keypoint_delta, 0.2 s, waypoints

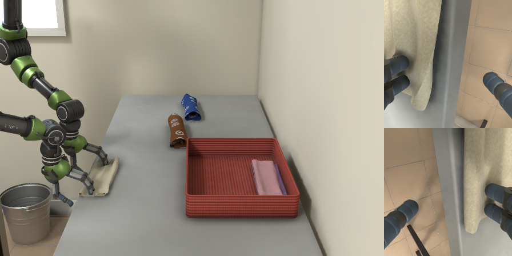R -371 798 1391, 56 82 -2, 82 -57 -2, 70, tips 0 -41 145, 12 46 146, -12 46 146. L -361 799 1602, 57 82 -1, -82 57 1, 78, tips 0 47 146, 12 -48 146, -12 -49 146. Base. Camera 1587, 0 37 93, 100 0 0

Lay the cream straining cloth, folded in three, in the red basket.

R492504500514495500502494500t500501500i500495500m500494500 L490503500518493500500495500t500496500i500505500m500506500 B500500500
